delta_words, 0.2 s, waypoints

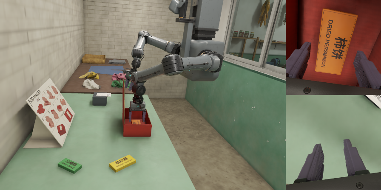R -85 491 1582, -26 97 -4, -76 -18 62, 37. L 0 591 1213, 0 100 0, -99 0 -12, 78. Base. Camera 643, 2 32 95, 100 -7 0

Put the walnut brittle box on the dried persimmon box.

L right 2 up 47 near 7 tipaway 0 B500500500
